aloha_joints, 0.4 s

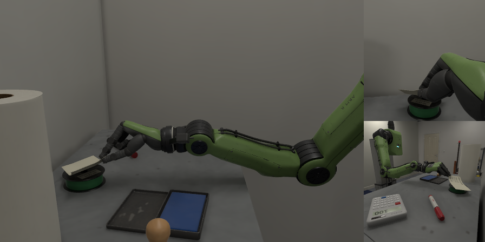R joints 20 19 90 -26 50, 699 -288 1191, 79 21 -57, 59 -51 63, 0, tips 16 39 124, 17 50 125, 6 45 63, -10 43 55. Torso joints 909. Camera 571 368 1446, -7 -96 -26, -100 8 0
[0.341, 0.329, 1.577, -0.447, 0.873, 0.00, 0.016, 0.039, 0.124, 0.017, 0.050, 0.125, 0.006, 0.045, 0.063, -0.010, 0.043, 0.055, 0.909]

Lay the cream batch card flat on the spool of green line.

[0.304, 0.315, 1.520, -0.351, 0.865, 0.00, 0.018, 0.051, 0.121, 0.019, 0.040, 0.121, 0.006, 0.044, 0.064, -0.010, 0.043, 0.056, 0.909]
